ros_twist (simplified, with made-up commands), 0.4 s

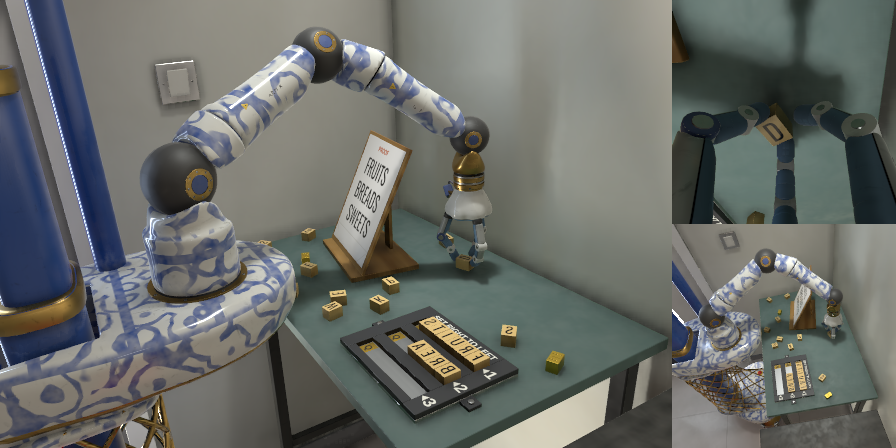R 605 -18 39, 0 0 -100, 73 -68 0, 29, tips 0 -23 146, 16 9 145, -21 14 146. Base. Camera -68 -804 523, 40 84 -36, 89 -46 -8

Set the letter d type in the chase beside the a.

twist: {linear: {x: -0.068, y: -0.072, z: 0.074}, angular: {x: 0.00, y: 0.04, z: 0.37}}
gripper: {position: 0.014}
thumb: {thumb_x: 0.000, thumb_y: 0.000, thumb_z: 0.000}
index: {index_x: 0.000, index_y: 0.000, index_z: 0.000}
middle: {middle_x: 0.000, middle_y: 0.000, middle_z: 0.000}
cmd_vel: {linear: {x: 0.000, y: 0.000}, angular: {z: 0.000}}
